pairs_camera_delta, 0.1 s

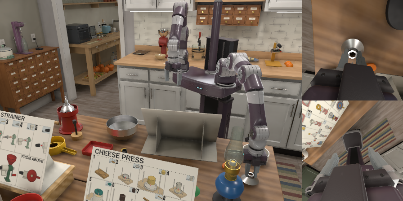R 136 -122 1467, 2 91 41, -65 -30 70, 94. L 469 344 1099, 1 91 41, -98 -7 18, 27. Base. Camera 1588, -1 -91 -40

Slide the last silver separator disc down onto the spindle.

R: position x=+0 y=+0 z=+0 | L: position x=-2 y=-31 z=-13 grip=-27 | base forward=+0 left=+0 turn_left=+0.0
